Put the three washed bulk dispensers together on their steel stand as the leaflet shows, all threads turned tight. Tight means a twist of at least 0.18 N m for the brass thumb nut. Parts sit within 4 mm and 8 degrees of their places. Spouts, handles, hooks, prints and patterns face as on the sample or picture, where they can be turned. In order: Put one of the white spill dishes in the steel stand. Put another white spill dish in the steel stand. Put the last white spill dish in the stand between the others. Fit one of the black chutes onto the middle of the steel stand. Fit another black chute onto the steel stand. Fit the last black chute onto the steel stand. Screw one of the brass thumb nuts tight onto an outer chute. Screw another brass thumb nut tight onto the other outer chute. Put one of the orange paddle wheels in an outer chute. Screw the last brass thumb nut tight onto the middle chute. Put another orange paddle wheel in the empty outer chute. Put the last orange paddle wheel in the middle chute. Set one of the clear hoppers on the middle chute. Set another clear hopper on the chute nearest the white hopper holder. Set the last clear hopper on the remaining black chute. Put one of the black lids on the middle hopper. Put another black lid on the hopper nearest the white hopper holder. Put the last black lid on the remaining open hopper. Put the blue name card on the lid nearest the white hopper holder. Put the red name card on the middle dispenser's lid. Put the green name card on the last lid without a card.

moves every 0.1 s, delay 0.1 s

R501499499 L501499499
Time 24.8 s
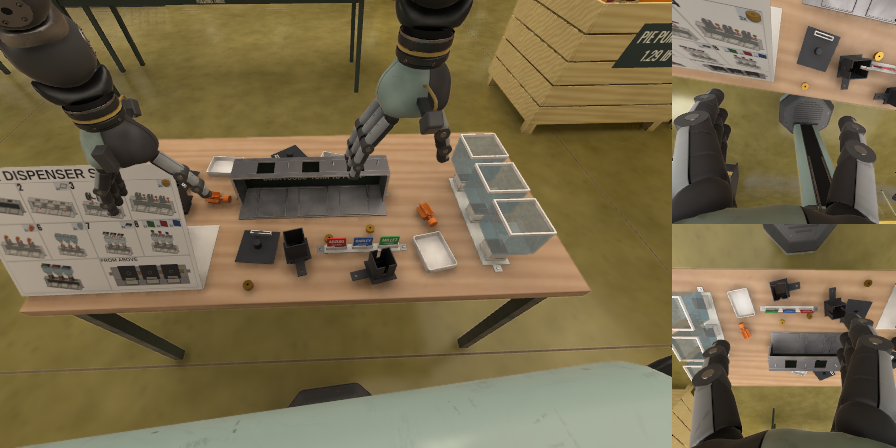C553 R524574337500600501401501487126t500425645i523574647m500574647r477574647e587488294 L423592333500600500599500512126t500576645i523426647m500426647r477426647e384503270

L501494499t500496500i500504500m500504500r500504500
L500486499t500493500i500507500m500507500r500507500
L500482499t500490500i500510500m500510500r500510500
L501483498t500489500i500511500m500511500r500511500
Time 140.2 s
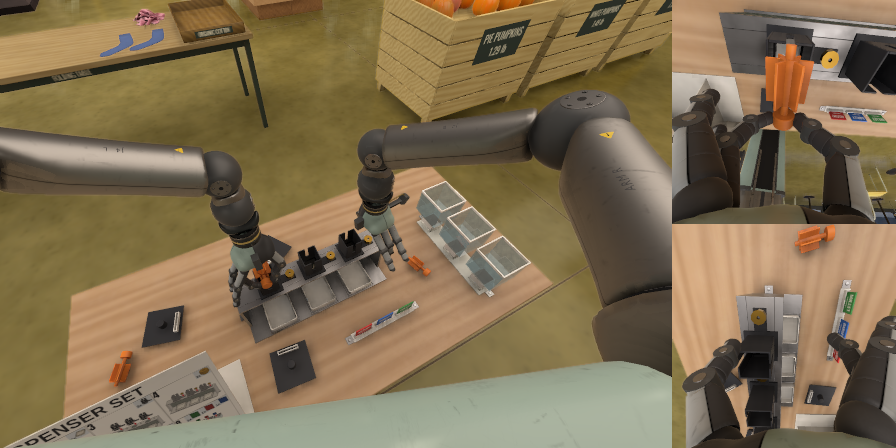C553 R530664359512599509556500417104t500438645i523601631m500559647r477602630e580557327 L458658322510598481589500546019t500518645i523422645m500482646r477422645e398547302

R552532506505493493500
R550537505505494494500
R546540504505495495500
R541543502505495496500
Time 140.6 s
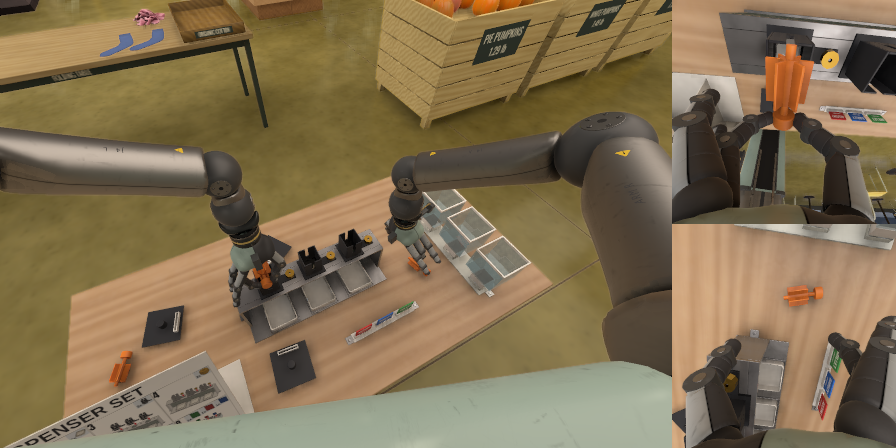C553 R553678363521596517564500424104t500439645i523601631m500560647r477602630e590563323 L458658322510598482589500546019t500518645i523422645m500482646r477422645e398547302

R534542500504496497500e508528491
R524536498503498498500e504526492
R513526498502499499500
R505514498
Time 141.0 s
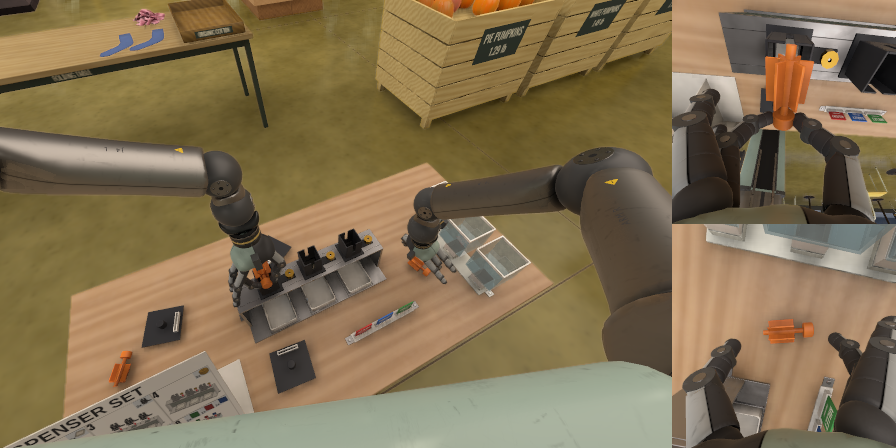C553 R568696364525594523569500427104t500439645i523601631m500560647r477602630e594573319 L458658322510598482589500546019t500518645i523422645m500482646r477422645e397547302

R500504499
hold
hold
hold
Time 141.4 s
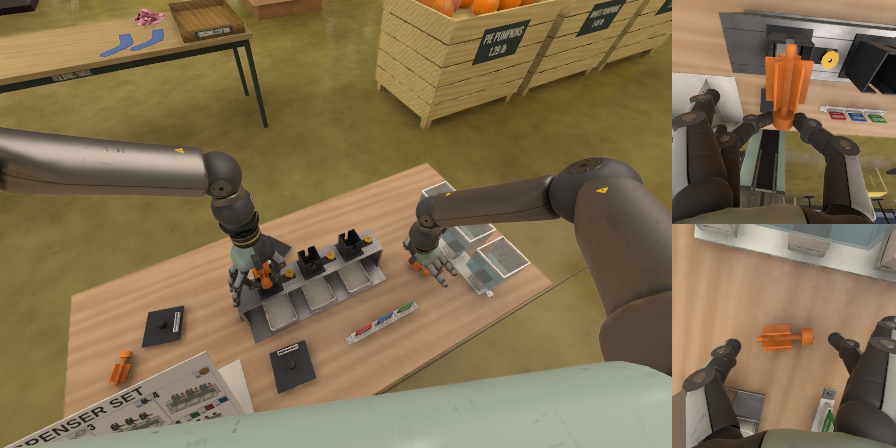C553 R570700364525594524569500428104t500439645i523601631m500560647r477602630e593576318 L458658322510598482589500546019t500518645i523422645m500482646r477422645e398547302

hold
R499498499
hold
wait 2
R500506499t500504500i500502498m500497500 L501506499504500502500
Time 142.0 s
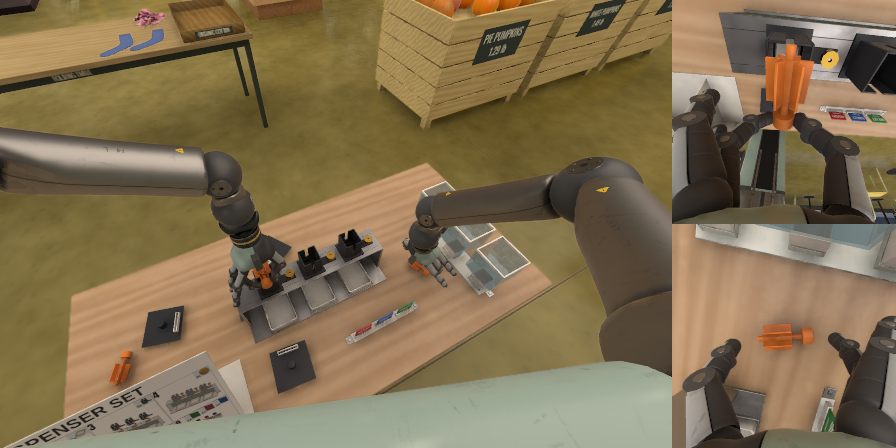C553 R570700364525594524569500428104t500439645i523601631m500560647r477602630e593576318 L458658322510598481589500546019t500518645i523422645m500482646r477422645e398547302

R500513498500501500500t500506500m500496500 L501514499507499503500
R499518497 L501516498505499502500
R499519498t500503500m500496500e492519497 L500514499502500501500
R499517499m500496500e494519496 L499515500
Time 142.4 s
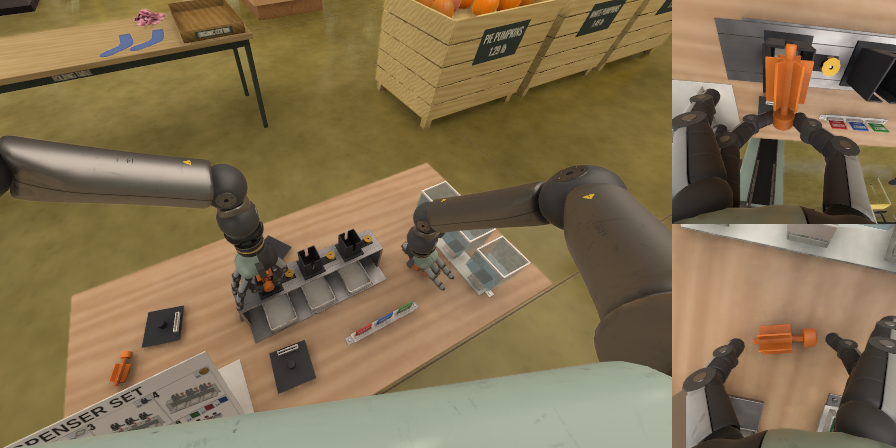C553 R569706363525594524568500427096t500443645i523600631m500557647r477602630e591579318 L459663322507599488589500546019t500518645i523422645m500482646r477422645e398550303

R500512499t500501500m500496500e496514496 L499516499
R500505499t500502500m500496500 L499517498
Rt500503500m500496500 L500516499
Rt500503500m500496500 L500516498
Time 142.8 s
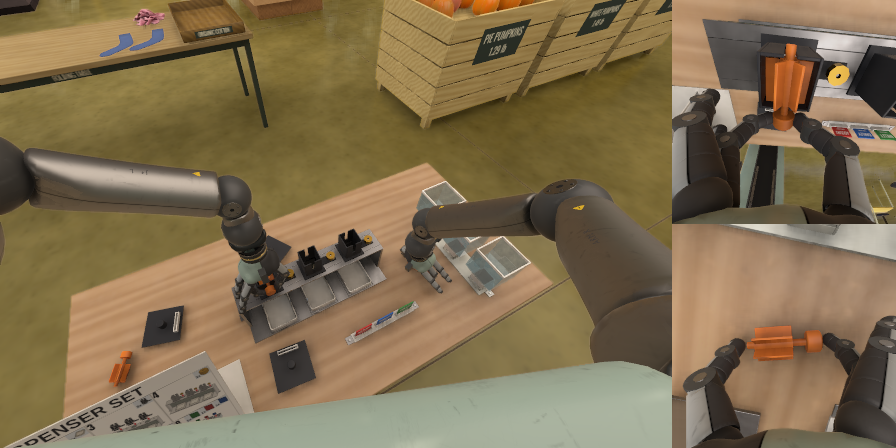C553 R569711363525594524568500427091t500444645i523600631m500552647r477602630e590585317 L458671322506599488589500546019t500518645i523422645m500482646r477422645e400554304

R500499499t500503500m500495500 L499513499
Rt500503500m500495500 L500510499
Rt500503500m500495500 L500507499
Rt500501500m500500499
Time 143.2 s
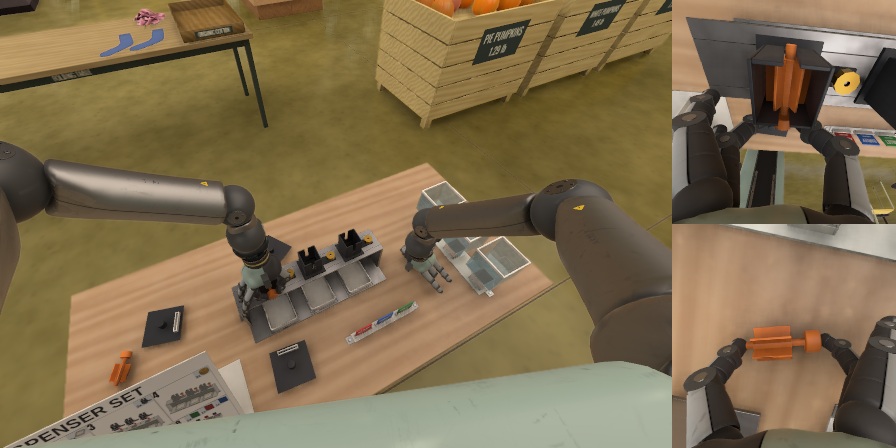C553 R570711363525594524568500427084t500447645i523600631m500548647r477602630e590585317 L459676323506599488589500546019t500518645i523422645m500482646r477422645e402558304

Rt500506500i500501499m500489500r500499501
Rt500515500i500498502m500477498r500494505
Rt500521499i500495504m500468495
Rt500521499i500493505m500470495r500494505
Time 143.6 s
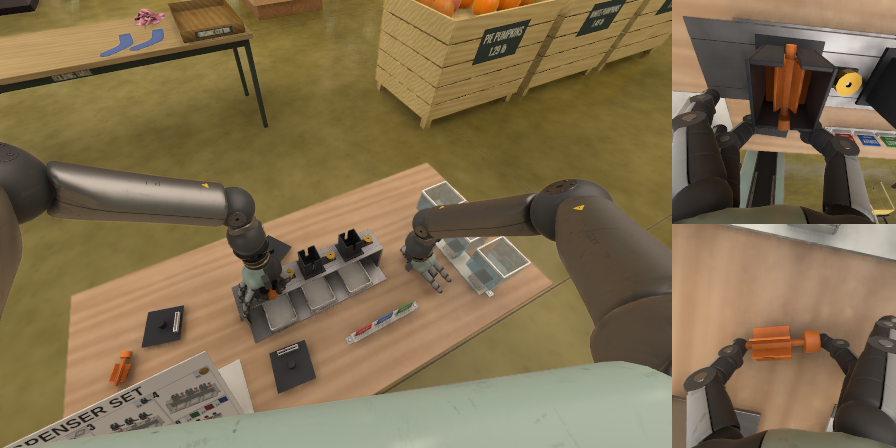C553 R570711363525594524568500427080t500448645i523599633m500545647r477600632e590585317 L459677322506599488589500546019t500518645i523422645m500482646r477422645e402559304

Rt500524498i500493505m500468494r500494505
R500497499i500493505r500493505 Lt500486495m500522491
R499486499500501500500i500493504r500493505 L499500499t500495499m500508498
R498471499i500493504r500494504 Lt500501500m500499500
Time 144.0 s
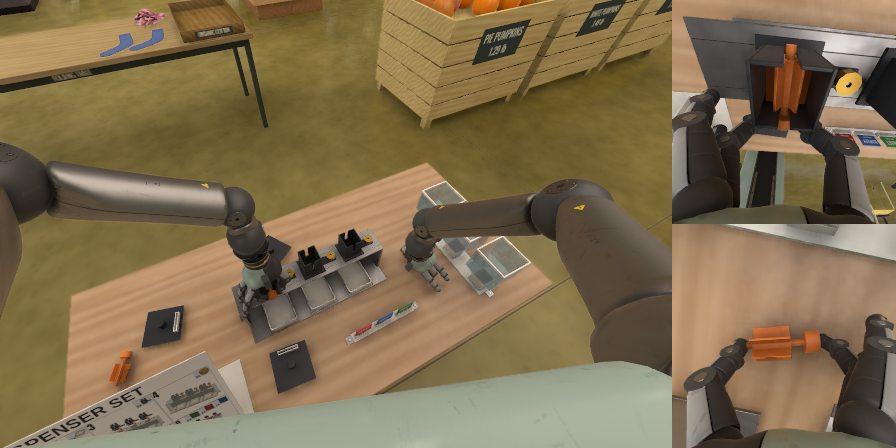C553 R570710363525594524568500427079t500449645i523591638m500545646r477592638e590584317 L459677322506599488589500546019t500518645i523422645m500482646r477422645e402559304

R493457499500503500500i500494503m500467494r500494504
R486448498500504500500i500493503r500495503 Lt500501500
R478444498500505499500i500493503 L500499499m500500499
R470446498500505499500 L500498499t500503500m500498500
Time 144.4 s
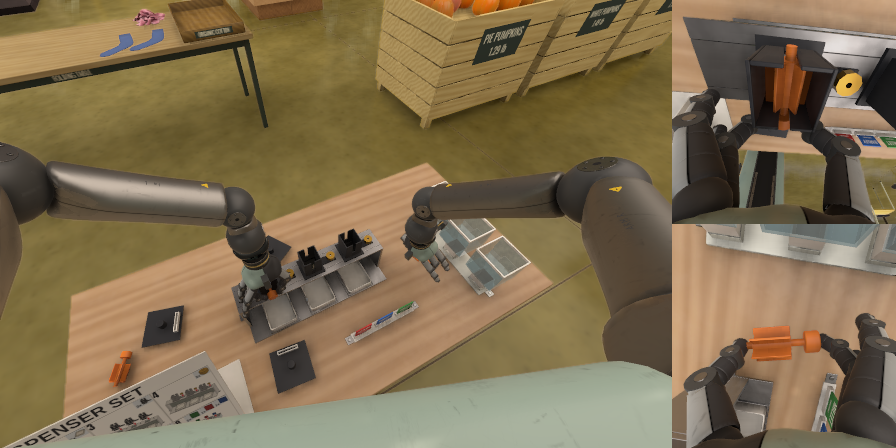C553 R565691363526594523565501424079t500449645i523583643m500545646r477586642e595575318 L458677323506599488589500546023t500520645i523422645m500479646r477422645e401559304

R461450497500506500500i500496502r500498501 L499497499t500508500i500492496m500493500r500492496
R455455497500507500500e466477518 L499495499t500513499i500486492m500488500r500486492
R451460497499508499500e450467522 L500488499i500486492m500490500r500486492
R449464496499508499500r500498501e441459520 L498481497t500507500i500487491m500495500r500487491
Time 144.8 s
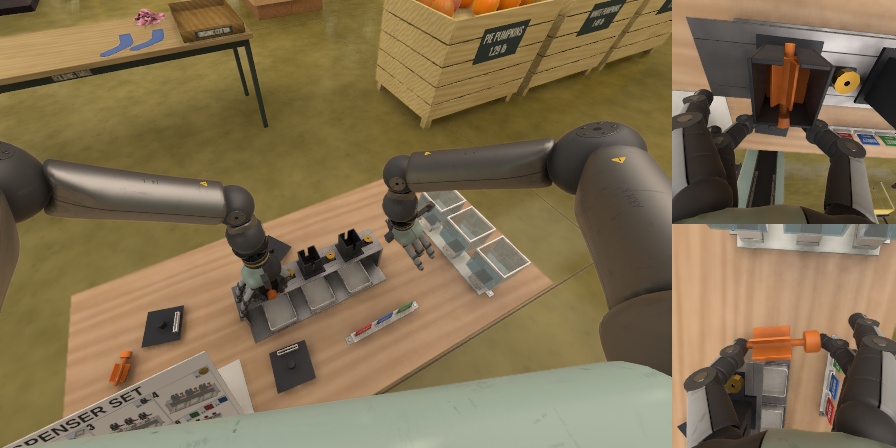C553 R548670362528594521557501418079t500449645i523578645m500545647r477584643e588565323 L458675322506599488589500546038t500528645i523414641m500472646r477413641e401558304

R446468496500507500500 L493478491i500490493r500488491
R445471496500506500500 L486480482500502501500i500492494r500490492
R447479495499505500500e440476503 L472487476500503503500e479486488
R453487496500504500500e442479500 L458495472500504504500i500496497r500496497e468495479
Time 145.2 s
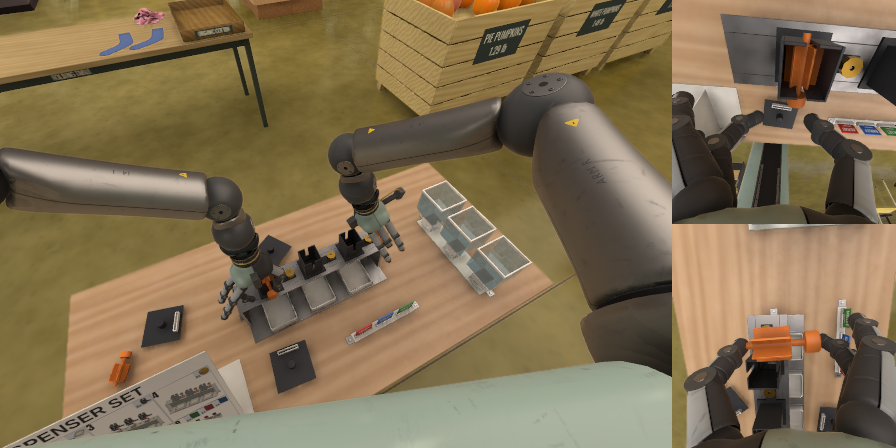C553 R525657360530594517549501413079t500449645i523577645m500545647r477582643e566552329 L454666317505599488590501544046t500533645i523402633m500469646r477400631e397552301

R464497498r500498501 L449502471500505504500i500497498e462506472
R477509497500501500500e485508500 L446508473500506504500i500497498e462515467
R490508499 L446512476500507505500e466513467
L447514478500508506500i500499499e471515467
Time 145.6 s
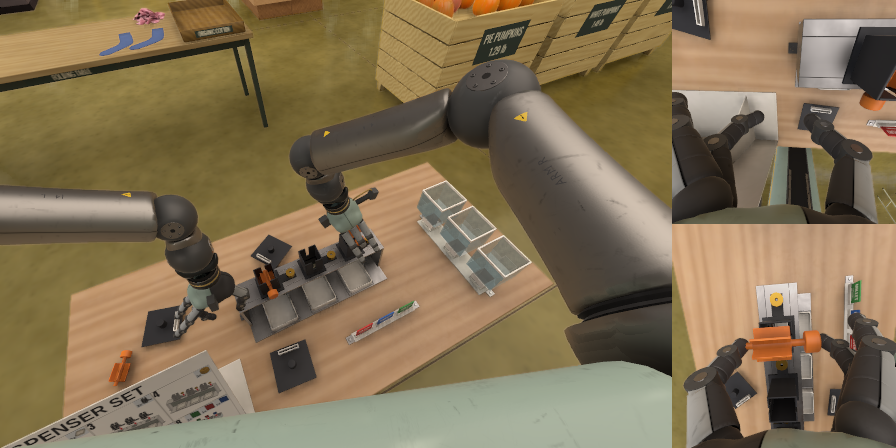C553 R511657360530594517546501411079t500449645i523577645m500545647r477581644e549549329 L432668306498599489593506537046t500533645i523398630m500469646r477397629e382553289

L446516479500509507500e474512468
L446517482501509507500e478513468
L445518483502509507500e480511467
L444519485502509507500e481513464
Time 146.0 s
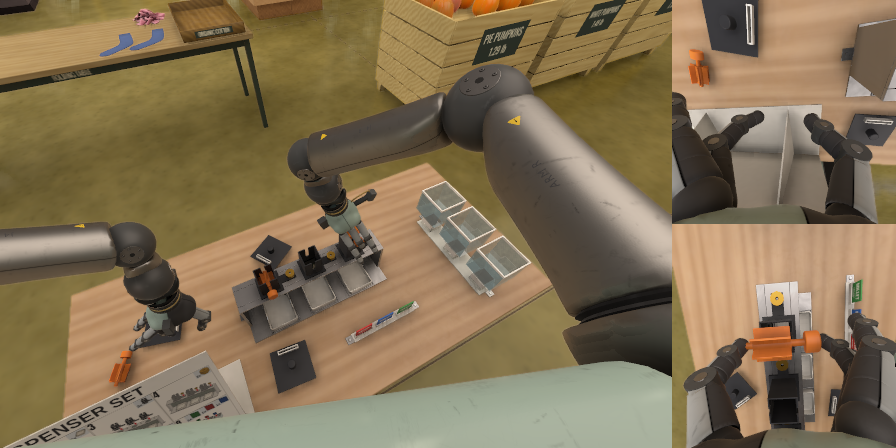C553 R511658360531594517546501411079t500449645i523577645m500545647r477581644e547550329 L407676298487599491596515525046t500533645i523398629m500469646r477397629e369559274

L445519488502508506500e484512465
L445520489502507506500
L445520491502506505500
L446520493501506504500
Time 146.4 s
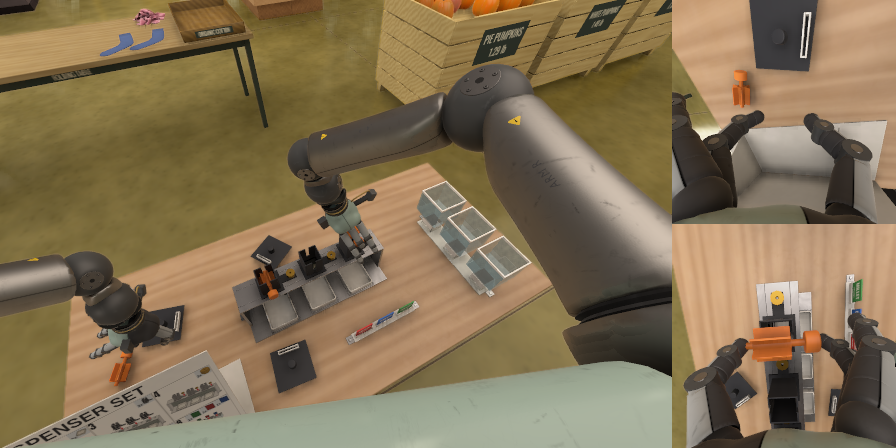C553 R511658360531594517546501411079t500449645i523577645m500545647r477581644e547550329 L382686293478597495596523514046t500533645i523398629m500469646r477397629e362563259

L448521495501505504500
L452522497502504503500
L465521499
L477518500
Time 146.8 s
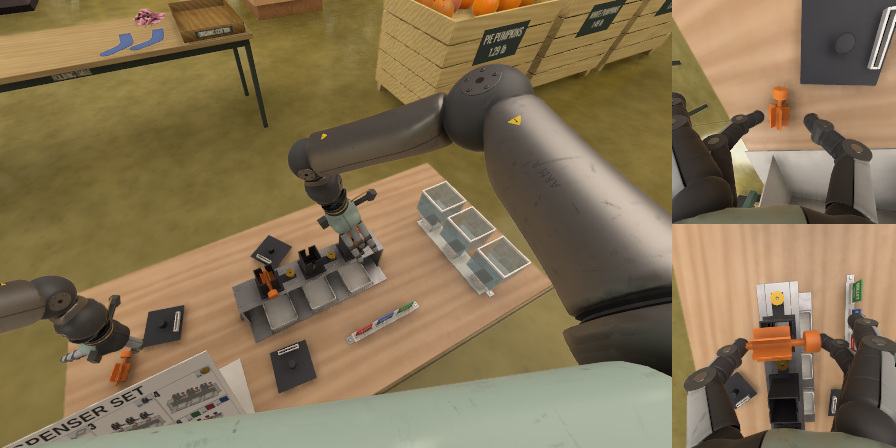C553 R511658360531594517546501411079t500449645i523577645m500545647r477581644e547550329 L359696292473596498596527508046t500533645i523398629m500469646r477397629e360565251

L490510501
hold
hold
hold
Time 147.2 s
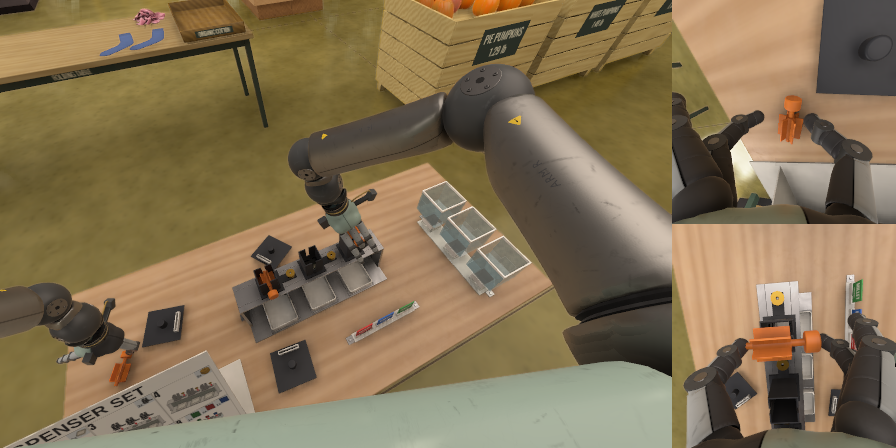C553 R511658360531594517546501411079t500449645i523577645m500545647r477581644e547550329 L355700292473596498596527508046t500533645i523398629m500469646r477397629e360568252

hold
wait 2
R502500499 L502498499
hold
hold
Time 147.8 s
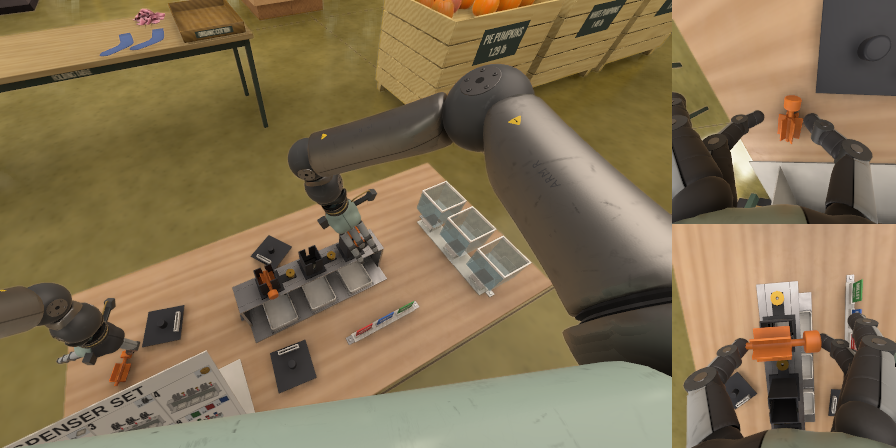C553 R511658360531594517546501411079t500449645i523577645m500545647r477581644e547550329 L355700292473596499596527508046t500533645i523398629m500469646r477397629e360568252

L501499500
hold
R502503499499501500500 L501503500t500496500m500503500
R502510498498501499500 L500510500500500501500t500495500m500504500
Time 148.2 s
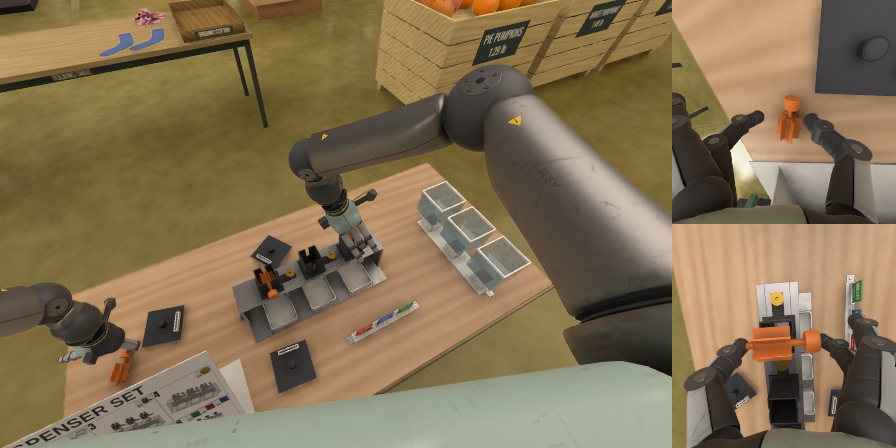C553 R512658360531594517546501411079t500449645i523577645m500545647r477581644e547550329 L355700292473596499596527508046t500533645i523398629m500469646r477397629e360568252

R502515498 L500516500t500495500m500504500
R501515499 L500519499t500495500m500504500
R501513499 L501518499t500495500m500504500e508511514
R501515498 L501514499t500495500m500504501
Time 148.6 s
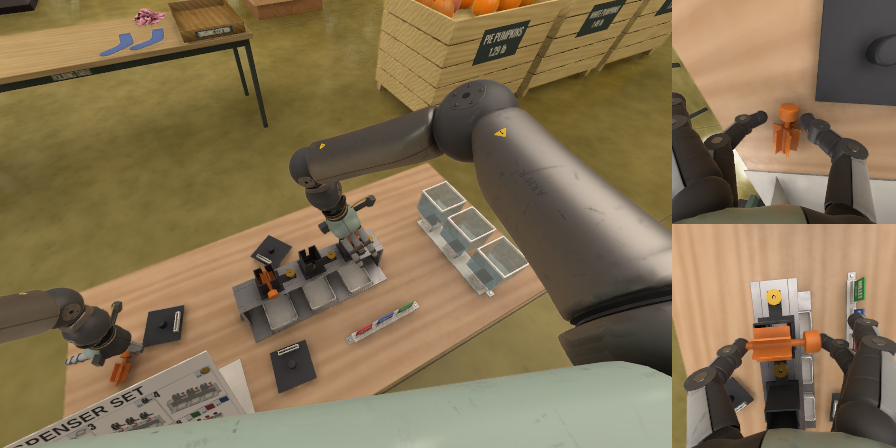C553 R512664360532594515545499411079t500449645i523577645m500545647r477581644e545554328 L355707292473596498596527508037t500528645i523398629m500473646r477397629e362572256

R502517499 L501509499t500495500m500504500
R502517499 Lt500495500m500504500
R501515499 Lt500495500m500505500
R501514499 Lt500495500m500505500
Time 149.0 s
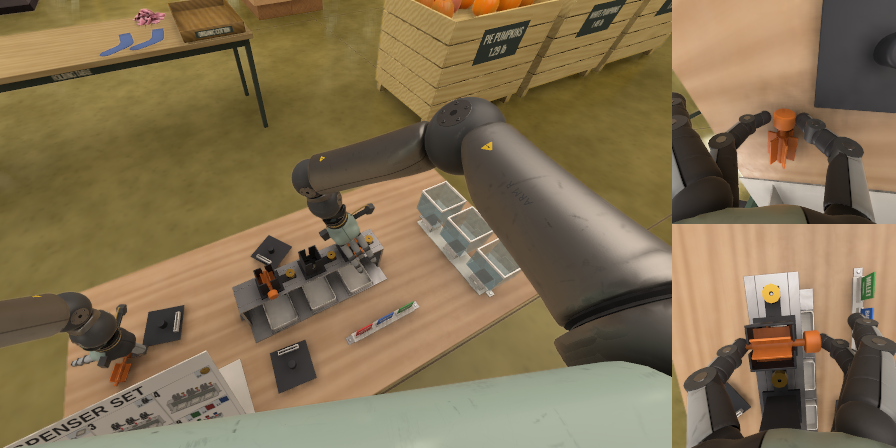C553 R512672360532594515545499411079t500449645i523577645m500545647r477581644e544559328 L355711292473596498596528508027t500522645i523398629m500478646r477397629e364574259

R501512499 Lt500495500m500505500
R501508499 Lt500499500m500502500
R502505499 Lt500493497i500503502m500512496r500502501
L501499499t500486494i500505504m500523490r500505504
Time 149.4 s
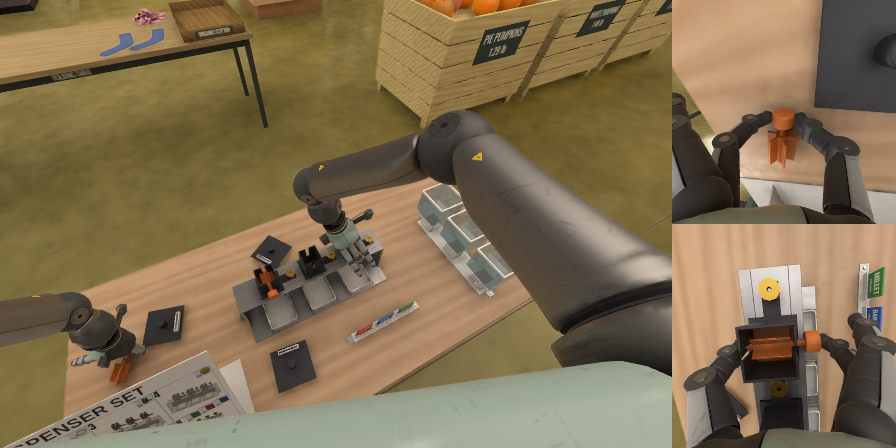C553 R512677360532594515545499411079t500449645i523577645m500545647r477581644e542563327 L355711292473596498596528508023t500520645i523398629m500480647r477397629e364574259

Lt500481491i500506505m500529486r500506505
R501500499 Lt500482492i500506505m500527487r500506505
Lt500481492i500506505m500528487r500506505
Li500507505r500506505
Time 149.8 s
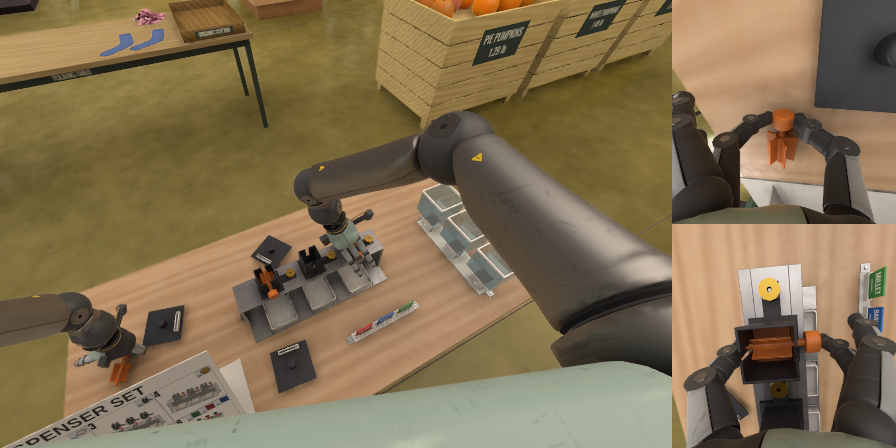C553 R512677360532594515545499411079t500449645i523577645m500545647r477581644e542563327 L355711292473596499596528508019t500518644i523404634m500482646r477404634e364574259

Li500507504r500507505
Rt500512500m500483499 Li500507504r500507504
R501501499t500501500m500500501 Li500507504r500504503
Rt500499500m500501500 Li500506503r500504502
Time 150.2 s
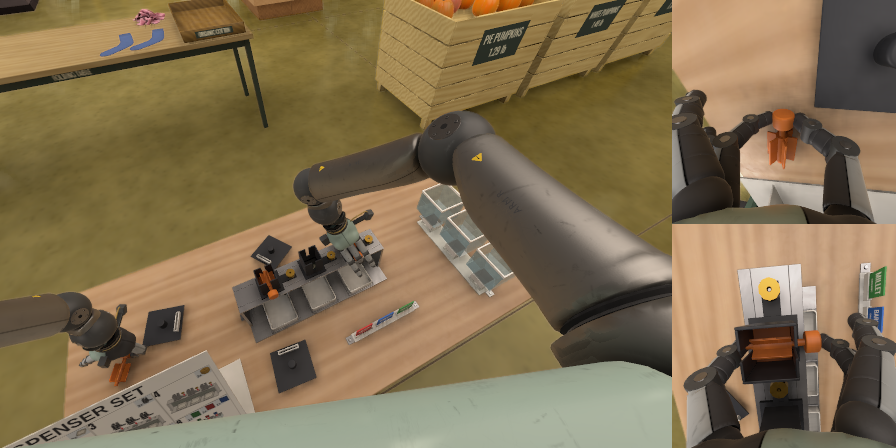C553 R512677360532594515545499411080t500449645i523577645m500546647r477581644e542563327 L355711292473596499596528508019t500518644i523412639m500482646r477412640e364574259

R501500498 Li500506503r500505503
R502499498t500499501m500499500 Li500505503r500502501
Rt500499500m500501500 Lr500503501
R501498499t500495501i500502499m500504500r500501499 Li500504502r500502501
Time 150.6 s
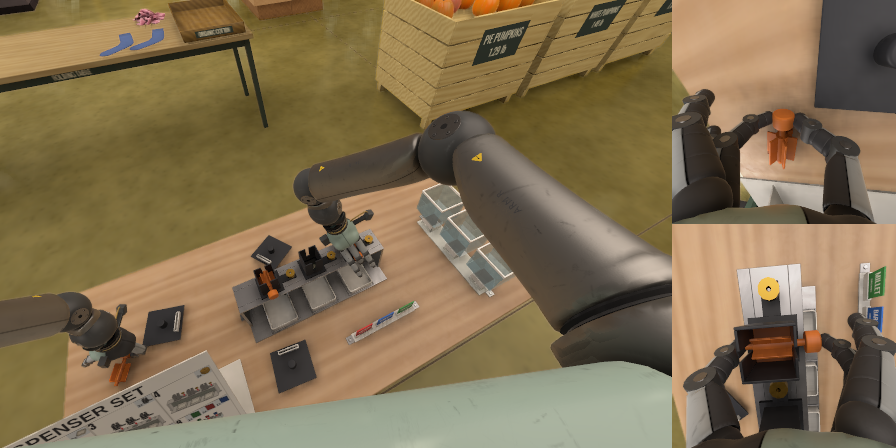C553 R512677360532594515545499411084t500446645i523577645m500548647r477581644e542563327 L355711292473596498596528508019t500518644i523418643m500482646r477415642e364574259

R501497499t500487500i500512494m500513500r500511493
R501492499t500486500i500517491m500513500r500514492 Li500503501r500504502
R501484499t500490500r500513492
R505480502500501500500t500496499i500513491r500513491
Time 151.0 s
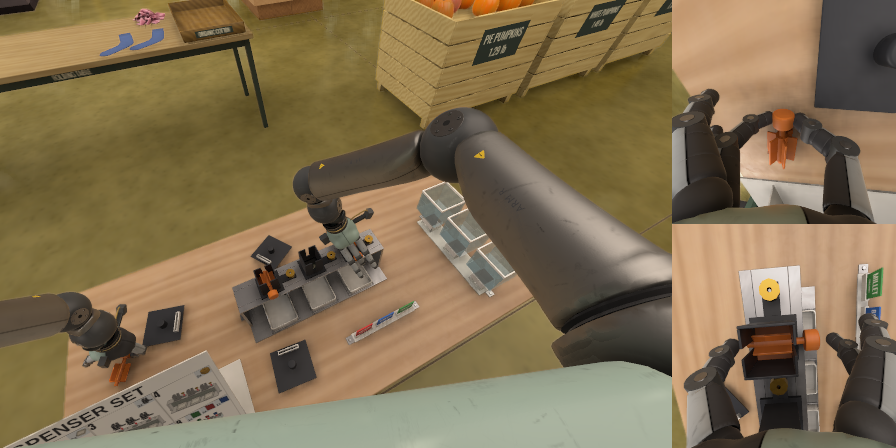C553 R512674360532594515545499411106t500436646i523590639m500559647r477591638e543562327 L355711292473596498596528508019t500518644i523422645m500482646r477418644e364574259

R512482505499504501500t500500499i500509493r500506495
R522486507499509502500t500502500i500508493
R534490507499514503500t500503500r500504497
R542494502499518504500
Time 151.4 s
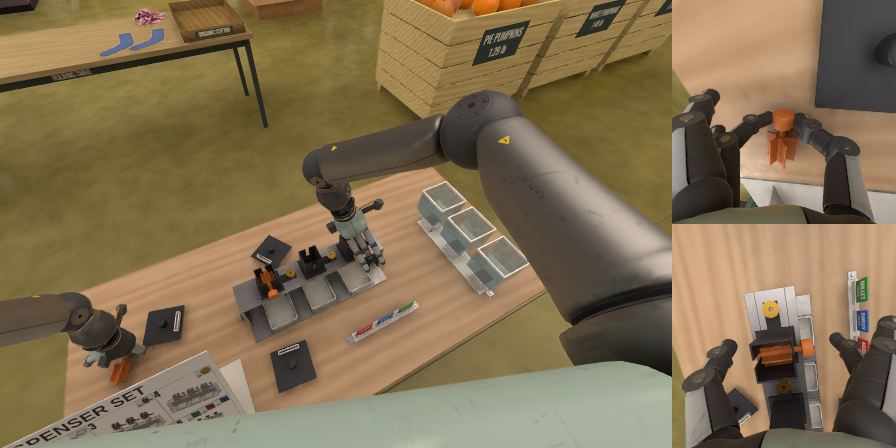C553 R519668362531594511537499407110t500434645i523600631m500561647r477597634e549557329 L355711292473596499596527508019t500518644i523422645m500482646r477420645e364574259

R545499493499520505500t500502500r500504496
R541504487499517504500r500504496
R531507486500511502500t500501500r500503497
R518506489500506501500
